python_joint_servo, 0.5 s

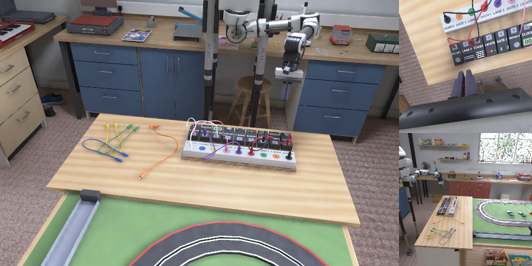R joints -95 100 85 117 83 79 -22, 634 253 224, 21 0 -98, -1 -100 0, 6. Torso joints 671. Base. Camera 1890 70 890, -80 -12 -58, -17 99 2
arm.servo_j([-1.665, 1.747, 1.487, 2.043, 1.456, 1.373, -0.379])
arm.gripper.move(0.006)
torso.move(0.671)
base.move(0.000, 0.000, 0.000)

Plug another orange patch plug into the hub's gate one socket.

arm.servo_j([-1.379, 1.785, 1.445, 2.066, 1.523, 1.278, -0.592])
arm.gripper.move(0.028)
base.move(0.000, 0.000, -0.001)
